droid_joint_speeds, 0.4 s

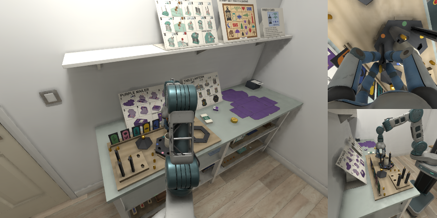R joints 44 -8 17 102 0 61 -129, 488 -336 148, 0 0 -100, -6 100 0, 19, tips 0 -18 157, 20 0 157, 0 20 158, -18 0 157. Torso joints 583. Base. Camera 7 107 752, 63 -52 -58, -64 -77 0

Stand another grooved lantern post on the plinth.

[-0.01, 0.00, -0.16, -0.16, 0.00, 0.32, 0.01, 0.80, 0.000, -0.014, 0.001, 0.009, 0.000, 0.000, 0.000, 0.009, 0.000, -0.013, 0.000, 0.000, 0.000, 0.000, 0.000, 0.000]
